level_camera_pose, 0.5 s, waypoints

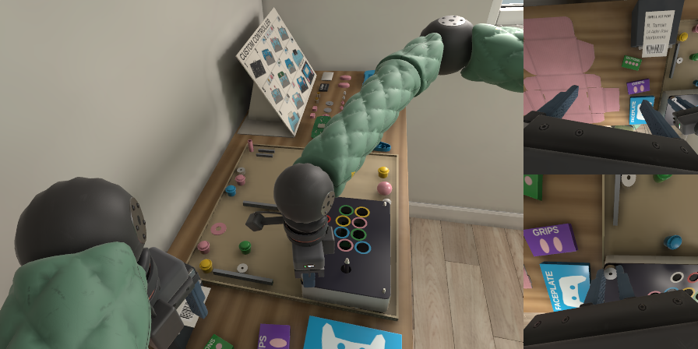R 21 575 379, 0 100 0, 1 0 100, 21. L -158 404 177, 0 100 0, 53 0 85, 110. Base. Camera 1447, -7 65 76, 99 11 0
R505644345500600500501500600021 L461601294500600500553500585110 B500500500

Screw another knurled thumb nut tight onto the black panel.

R505644344500600500589500546000 L460601294500600500553500585110
